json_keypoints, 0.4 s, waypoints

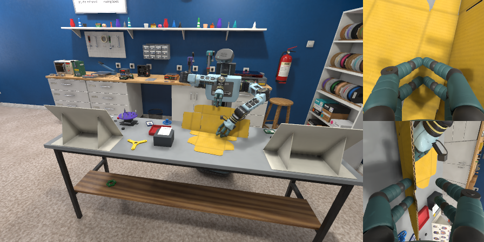R 495 2 198, 74 1 -67, 67 1 74, 39, tips 19 -27 131, 19 28 131, -19 28 131, -19 -27 131. L 620 50 25, 16 -55 -82, -96 -27 -1, 0, tips 19 5 130, 19 -8 131, -19 -7 127, -19 6 127. Base. Camera 1760 105 637, -87 -26 -42, -30 96 2
{"right": {"points": [406.0, 0.5, 279.1, 475.0, 1.7, 176.6, 514.8, 2.0, 220.4], "thumb": [18.6, -27.1, 131.3], "index": [18.6, 28.3, 131.1], "middle": [-18.6, 28.0, 130.9], "ring": [-18.6, -27.0, 130.9]}, "left": {"points": [600.8, 116.7, 123.2, 610.4, 47.7, 24.9, 629.7, 53.2, 25.0], "thumb": [18.5, 5.0, 130.2], "index": [18.6, -8.1, 130.5], "middle": [-18.6, -6.6, 126.7], "ring": [-18.6, 5.8, 126.6]}, "base": [0.0, 0.0, 0.000]}

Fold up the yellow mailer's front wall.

{"right": {"points": [328.5, 0.6, 200.0, 397.4, 1.4, 97.4, 437.0, 1.8, 141.0], "thumb": [18.6, -27.0, 131.1], "index": [18.6, 28.4, 131.1], "middle": [-18.6, 28.1, 130.9], "ring": [-18.6, -27.5, 130.5]}, "left": {"points": [601.3, 117.8, 124.2, 610.4, 48.3, 26.2, 629.7, 53.7, 26.3], "thumb": [18.5, 2.9, 129.3], "index": [18.6, -4.5, 129.4], "middle": [-18.6, -12.5, 129.7], "ring": [-18.6, 12.7, 129.6]}}
